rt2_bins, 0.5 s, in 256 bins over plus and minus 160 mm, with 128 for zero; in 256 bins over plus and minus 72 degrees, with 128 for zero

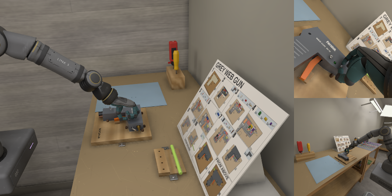R 568 107 49, 9 0 -100, 100 1 9, 5, tips 14 25 90, 15 50 91, 6 36 60. Base. Camera 579 -752 535, 6 91 -42, 99 -10 -6

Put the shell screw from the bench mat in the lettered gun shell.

0 122 125 142 128 127 127 234 129 129 128 128 129 128 128 128 130 128 128 128
